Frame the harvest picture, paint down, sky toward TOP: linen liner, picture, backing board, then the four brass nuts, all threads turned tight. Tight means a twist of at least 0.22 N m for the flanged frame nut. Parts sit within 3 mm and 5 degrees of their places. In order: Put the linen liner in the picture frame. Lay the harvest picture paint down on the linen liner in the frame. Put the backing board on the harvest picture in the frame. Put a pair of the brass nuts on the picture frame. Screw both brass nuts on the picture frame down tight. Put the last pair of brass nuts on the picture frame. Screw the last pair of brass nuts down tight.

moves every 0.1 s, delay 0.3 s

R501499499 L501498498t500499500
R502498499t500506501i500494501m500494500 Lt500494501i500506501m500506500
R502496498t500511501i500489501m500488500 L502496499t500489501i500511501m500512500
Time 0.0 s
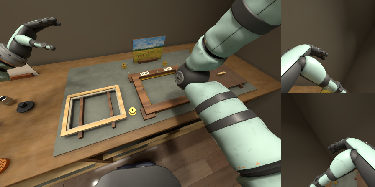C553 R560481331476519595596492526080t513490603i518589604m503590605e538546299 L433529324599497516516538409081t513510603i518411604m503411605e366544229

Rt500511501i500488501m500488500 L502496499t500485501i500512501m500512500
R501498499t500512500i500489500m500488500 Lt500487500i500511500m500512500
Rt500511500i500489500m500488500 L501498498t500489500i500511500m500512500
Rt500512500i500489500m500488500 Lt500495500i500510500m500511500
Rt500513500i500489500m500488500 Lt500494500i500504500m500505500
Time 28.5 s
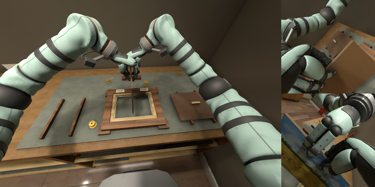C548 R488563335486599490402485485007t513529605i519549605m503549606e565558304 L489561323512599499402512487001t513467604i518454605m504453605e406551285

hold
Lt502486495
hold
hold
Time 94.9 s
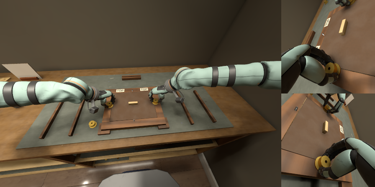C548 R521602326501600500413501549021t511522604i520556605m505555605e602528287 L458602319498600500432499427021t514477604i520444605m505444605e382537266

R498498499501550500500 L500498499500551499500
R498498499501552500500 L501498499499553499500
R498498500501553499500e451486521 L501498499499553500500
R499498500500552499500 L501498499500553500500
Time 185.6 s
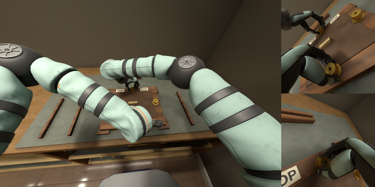C549 R487601346500600500585500552022t513521604i520556605m505555605e531538300 L492601297500600500527500404025t513480605i520443606m505442605e432530292

R501499498500480500500t500496500i500504500m500503500 L501499498500521500500t500492498i499505498m500501499
R501499498500464500500t500498500m500504500 L501499497500540500500t500487497i499507498m500503498
R500498499500453501500 L501499498500553499500t500483495i499510497m500506497
R500498499500449501500i500501500 L500499499500558499500t500486496
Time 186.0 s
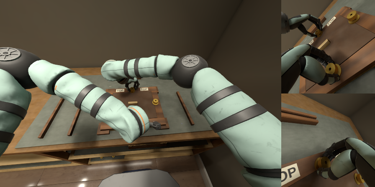C549 R487601346500600500577500563027t513519604i521559605m505558605e536537302 L492601297500600500514500401024t514481605i520445606m505445606e426534291

R501498499500449500500 L500499499500559500500
R501498499500450500500m501500500 L500498499500558500500
R501499499500450500500 L500498499500556499500i498509498
R501499499500451501500 L500498499500554498500
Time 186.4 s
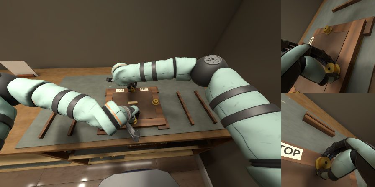C549 R487601346500600500518500598032t513517604i521561605m505562605e557542305 L492601297499600499440499420021t514478604i521445605m505444605e403547284

R501499499499452501500i499501500 L500498500500554499500e505512503
R500499499499451500500 L501498500499556500500
R500499500500449500500 L501498499499558500500
R501499501499448501500 L501498499499559499500
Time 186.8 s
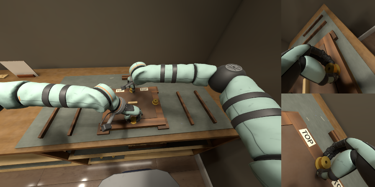C548 R487601346501600500447501584032t513517604i521561605m506562605e571548304 L491601297499600501400499491021t514478604i521445606m505444605e399548281

R500499500499448501500 L501498499499559500500
R500498498500448501500 L501498499499559500500
R500498498500448500500 L501498499500554500500
R499498498500449500500 L501498499500532501500
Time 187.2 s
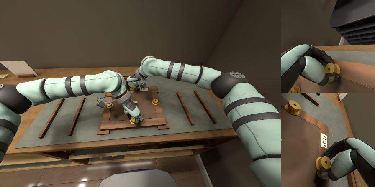C549 R487601346501600500403501524032t513517604i520562605m506562605e570556304 L491601297500600501429500571021t514478604i521446606m505444605e413554288

R499498498500453500500 L501498498500511501500
R499499497501471500500
R500499497501489499500 Lt498486496
hold
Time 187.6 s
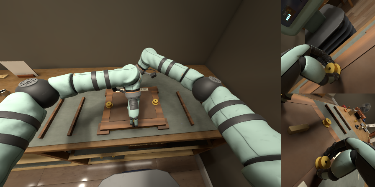C549 R487601346500600500414500449032t513517604i520562605m506562605e548557304 L491601297500600500483500599021t515478604i521445606m505445605e424553292

hold
R501498497500502500500t500503500i500497500m500497500 L501498499500499500500t498489497i499506498m500504498
R501498497500503500500t500505500i500495500m500495500 L501498499500498500500t499496499i499502499m500502499
R501498498500503500500m500495500 L501498499501497500500t500501500i500499500m500499500
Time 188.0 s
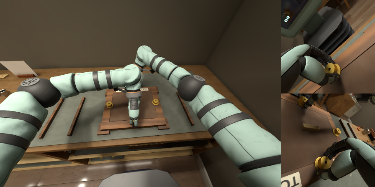C549 R487601346500600500424500435032t513517604i520562605m506562605e543556303 L492601297500600500484500599021t514479604i521446606m505445605e425553292

R501498498500505500500t500504500i500495500m500495500 L501498499501495500500t500501500i500499500m500499500
R501498497500509500500t500499500i500495500m500495500 L501498499500491500500t500502500i500499500m500498500
R501499498500515500500i500495500m500495500 L501498499500485501500t500502500i500498500m500498500
R501499499500529500500t500502500i500499500m500499500e535511500 L500499499500468500500t500505500i499494500m500495500
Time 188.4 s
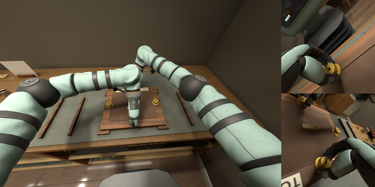C549 R487601346500600500422500438025t513520604i520558605m506557605e546557304 L492601297500600501480499598024t514480604i521444606m505443605e424553291

R501499499500544500500t501508499i500498499m499497498 L500499498500451500500t499504500i499493499e461503487
R501499499501551500500t501513497i499496498m499495497 L500499499500443500500t499502500i499495499
R501498499501553501500t502514497i499493498m499492497 L500499500500441500500t499500500i500498500
R501498499500553501500m500492497 L500499499500441499500
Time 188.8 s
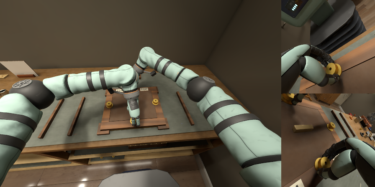C549 R487601346501600500405501468024t512519605i520556606m506556606e561560304 L492601297499600501445499584030t514483605i521441606m505440605e413554288

R501498499500552501500t502513497i499492498m500491497e512483500 L500498499501442499500i500501500
R501498499500549501500 L500498498500445499500
R501498499501547501500 L500498498500448499500
R501498499501547500500 L501499499500447500500
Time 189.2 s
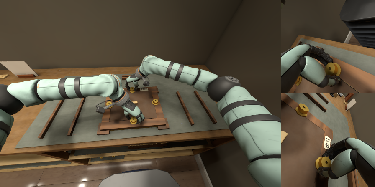C548 R487601346502600500410502544021t512522604i520555605m505556605e573554303 L492602297498600500401498511034t513484605i520437606m505438605e399548282

R501498499501549500500 L501498499501445499500
R501498499501551500500 L501498499501443499500
R501498499500552500500 L501498500501442500500
R501498499500553500500 L501498500501441501500
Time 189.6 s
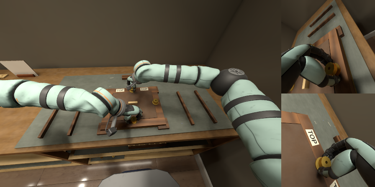C549 R487601346500600499462501592021t512522604i520555605m505556606e566548305 L492601297499600499423499436034t513484605i520438605m505438605e402544283

R501498498501553499500 L501498499501441501500
R501498498501553499500 L501498499501456501500
R501498498500552499500e446488487 L500497499501480502500
R500497498500538499500e457489487
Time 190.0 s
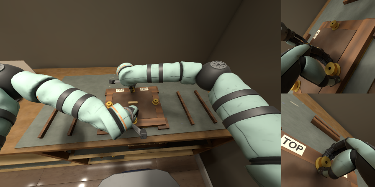C549 R487601346499600499538501592021t512522604i520555605m505556605e547542304 L492601297501600499500499400034t513484605i520438605m505438605e426533291

R500497499501517499500 L499499499
hold
hold
Rt502509498i499495499m500495499
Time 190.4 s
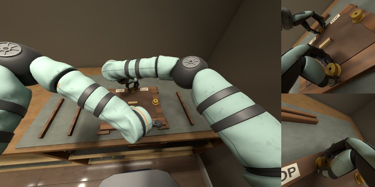C548 R487602346499600500585501552021t512522605i521555605m505555605e531538300 L492601297500600501529501404034t513484605i520438605m505438605e433529291

hold
Rt501507499i499496499m500497499 Lt500496500i500503500m500503500
R500498498500499500500t500502499i500499499m500499499 L501498499500501500500t500495500i500505500m500505500
R500498498500498500500t500499500i500501500m500500499 L501499499500502500500t500495500
R501498499500497500500t500499500i500501500m500501500 L501499499500503500500t500495500i500505500m500505500
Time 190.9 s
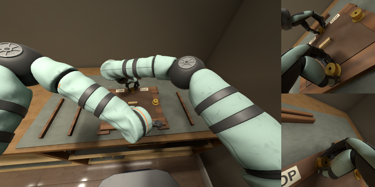C548 R487602346500600500586500551021t512521605i521555605m505555606e531538300 L491601297500600501528501404034t513484605i520438605m505438605e433529291

R501498499500495500500t500498500i500501500m500501500 L500498499500505500500t500501500i500505500m500505500
R500498498500491500500t500498500i500502500m500502500 L500499499500509500500i500505500m500505500
R500498499500484500500t500495500i500505500m500506500 L500499499500517500500t500496499i499501499m500501499
R500498499500469500500t500497500i499505500 L501499498499534500500t500489498i499503499m500502499
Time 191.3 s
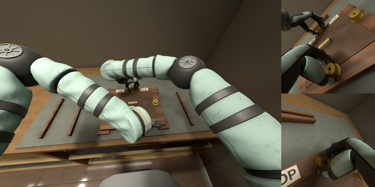C548 R487602346500600500584500554024t512520605i521556605m505556606e531538301 L492601297500600501526501403025t513480605i520443605m505443605e432530291

R501499499500455500500 L501499497499550500500t501484496i499505498m500504498
R501499499500449501500t501500500 L500499498500557499500i499506498
R501498498500449501500 L500499499501559499500i499508498m500507497
R501498498500450500500 L501499499501558499500t500488497
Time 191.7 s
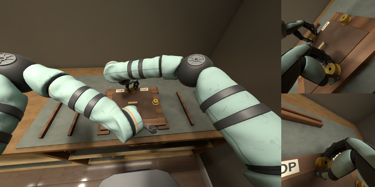C548 R487601346500600500566500575032t512516605i521561605m505561606e539538303 L492602297500600499496499400023t513479604i520444605m505444605e422537291

R501499499500450500500 L501499499500557500500t499488497
R501499500500451501500 L501499499499555499500
R501499499499452501500 L501498499499554499500e502508502
R501499499499451500500 L501498499500555499500
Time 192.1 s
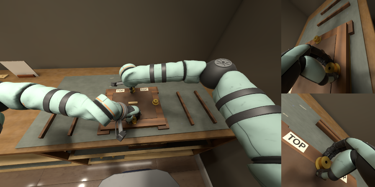C548 R487601346501600500486500599034t513516605i520562605m505563606e564545305 L492602297499600500415499447021t514477604i520444605m505444605e399546281

R501499500500449500500 L501499499500558499500
R500498500500449501500 L501498499500559500500
R500498500499449501500 L501498498500559500500
R500498499499448501500 L501498498500559500500
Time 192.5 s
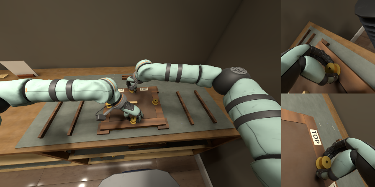C549 R487601346502600500429501570034t513516605i520562605m505563606e572549304 L491601297499600500401499516021t513478604i520445605m505444605e400548282

R500499498500447500500 L500498498500558500500
R500498497500448500500 L500498498501540501500
R499497498500450500500 L500498498501517501500
R499498497501465500500 L500498498
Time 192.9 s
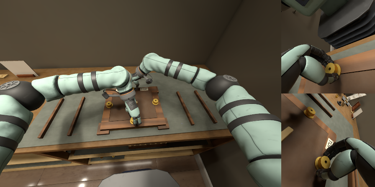C549 R487601346501600500400501501034t513516605i520562605m505563606e567557303 L492601296500600500450500586021t513478604i520445605m505445605e416553289

R499499496501485499500
hold
hold
R502498497500501500500t500502500i500499500m500498500 L500498499501499501500t499487497i499505499m500504499
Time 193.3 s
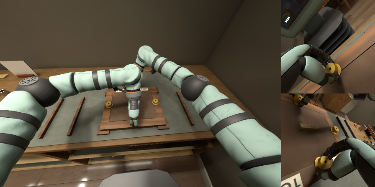C549 R487601346499600500423500436034t513516605i520562605m505563606e545556303 L492601296501600500484501599021t514478605i520445605m505445605e425552292

R502498497500502500500t500506500i500495500m500494500 L500498499501498501500t499494499i500502500m500502500
R501498497500504500500 L501499498501496501500t500501500i500500499m500500499
R501498498500505500500t500505500i500495500m500494499 L501499498500495500500i500499500m500499500
R501498498500508500500t499500500i500495500m500494499 L500498499500492500500t500502500i500498500m500498500
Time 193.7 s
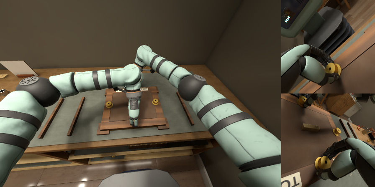C549 R487601346500600500424500436032t513517605i520562605m505562606e545556303 L492601296500600500483500598021t513478605i520445605m505445605e425552292

R501499498500515500500i500495500m500499500 L500498499500485500500t500502500i500497500m500497500
R501499498501530500500t500502499i500499499m500499499e535511500 L500499499500468500500t500503500i500496500m500496500e475502493
R501499499501544500500t501508498i499498499m500496498 L500499499500451500500t500503500i500495500m500496500
R501498499500551500500t501513497i499496498m500494497 L500499499500443500500m500496500
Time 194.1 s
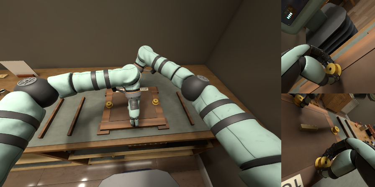C549 R487601346500600500417500444024t512520605i520556606m505556606e551558304 L492601296500600500472500596025t513481605i520443605m505443605e421552291

R501498499500553501500t502514496i499493498m500492497 L499499499500441500500t499501500
R501498499500553501500t502513497 L499499500501441500500
R501498499500552501500i499493498 L500499500501441500500
R501498499501549501500 L500498499500445499500
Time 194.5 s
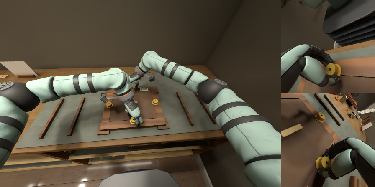C548 R487602346502600500400502507021t512522604i520556605m506557605e570558303 L492602297499600500415499553033t513484605i521438605m505439605e404552285

R501498499501547501500 L501498497500448499500t500499500e496492498
R501498499500547501500 L501499498500448500500
R501498499500549500500 L501498500501445499500
R501498499501551499500 L501498500501443500500
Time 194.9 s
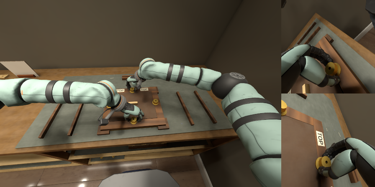C548 R487602346501600500432501573021t512523604i521556605m506557605e572551304 L491602297499600500404499471034t513484605i521438605m505438605e399544281

R501498499501552499500 L501498499501441500500
R501498499501552500500 L501498499501441501500
R502498499501553499500 L501498499501442501500
R502498499500553499500 L501498499501457502500
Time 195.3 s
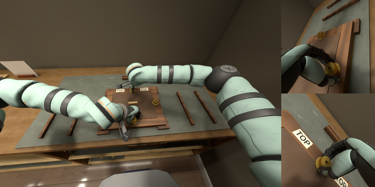C548 R487602346500600499500501600021t513523604i521556605m506556605e558545305 L492602297500600499457499410033t513483605i521438605m505438605e412541288

R501498498500552499500e446489488 L500497500501480502500
R501498498501538499500e458489488
R500497499501517500500
hold
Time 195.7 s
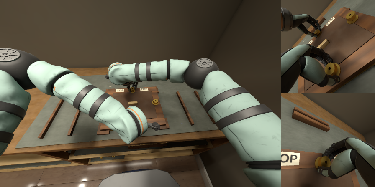C548 R487602346499600499571501570021t514522604i521556605m506555605e535540302 L492602297501600500527500404033t513483605i521438605m505438605e432529291

L502499498
Rt500512497m499494498 Lt500498500i499501500
Rt500506498i499497499m500497499 Lt500494500i499505500m500504501
R501498498500498500500t500499500i500501500m500501500 L501498499500501500500
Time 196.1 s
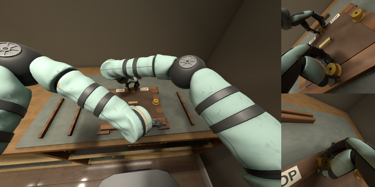C549 R487601346499600500586501551021t513522604i521556605m506555605e531538300 L492601297500600500528500404033t513483605i521438605m505438605e432529291

R502498498500497500500 L501498499500503500500t500494500i500505500m500505500
R501498498500496500500t500498500i500502500m500502500 L501499499500504500500t500500499i500505500m500506500
R501498499500493500500t500498500i500502500m500502500 L500499499500507500500i500505500m500506500
R501498499500489500500t500497500i500503500m500504500 L500499499500511500500i500501500m500505500
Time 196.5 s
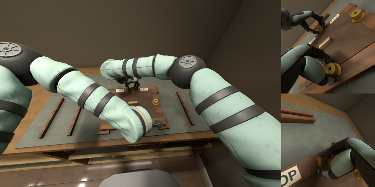C549 R487601346499600500586501552022t513521604i521556605m506556605e532538300 L492601297500600500528500404027t513480605i520441605m505440606e432529291

R500499499500477500500t500497500 L501499498500525500500t500493499i500502499m500501499
R500499499500461500500i500502500m500503500 L501499497500543500500t501487498i500504499m500502498
R500498499500451500500i500502500m500502500 L501499498500555500500t501484497i499507498m500506497
R501498498500448500500 L501499499500559500500i499508498
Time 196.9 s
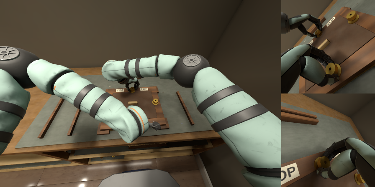C549 R487601346500600500577501564028t513518604i521559605m506559605e537537302 L492601297500600500512500401024t513481604i520444606m505445606e425534291

R501498498500449500500t499500500i499501500e547514503 L501499499500558499500m500508497
R501499499500450501500 L501499499500557499500
R501499500500451501500 L501499499500556499500
R502499499500452501500 L501499499500554499500
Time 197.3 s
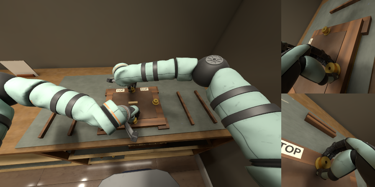C549 R487601346501600500514500599032t513517604i521562605m506562605e558542305 L492601297499600500436499423021t513477604i520444606m505444605e402546283

R501498499499452500500 L501499499500554499500
R501498499499450500500 L501499499500557500500
R500499500499449501500 L501498498500559500500
R500499500499449501500 L501498498499559500500
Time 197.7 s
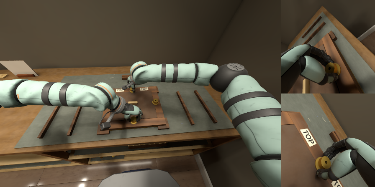C549 R487601346501600500451500587032t512517604i520562605m506562605e569546304 L491601297499600500401499485021t513477605i520444605m505444605e398545281

R500498499500448501500 L501499498499559500500
R500498498500447501500 L500499498500560500500
R500499498500447500500 L500498498501551500500
R499498498500449500500 L500498498501527500500
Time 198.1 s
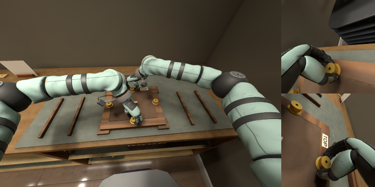C549 R487601346502600500402502520032t512517604i520562605m506562605e570555303 L492601297500600500432500573021t513478605i520445605m505445605e414552288

R498497498501456500500 L500498498501508501500t499486496m500505498
R499498497501475500500
hold
R502498497
